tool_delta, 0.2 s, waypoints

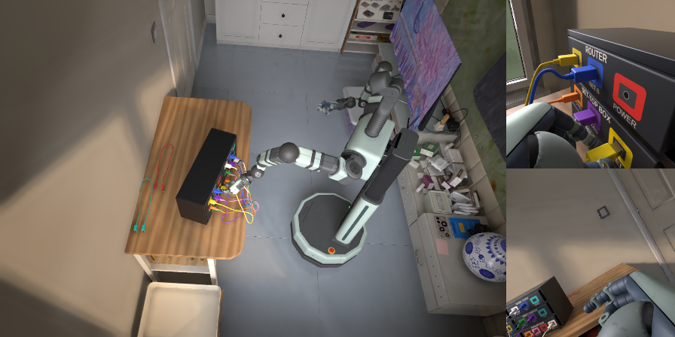R 485 1447 1365, -58 10 -81, -81 -11 57, 21, tips 13 16 104, 13 63 105, 5 37 62, -8 34 56. L -65 1540 888, -69 66 29, 38 -1 93, 4, tips 14 -28 104, 14 -51 104, 6 -37 53, -9 -36 47. Base. Camera 1658, 5 83 55, 100 -5 0

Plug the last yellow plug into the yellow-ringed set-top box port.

R500500500t500500500i500500500m500500500r500500500 L501500502506500507496t501488496i502514495m500500500r500500500 B500500500
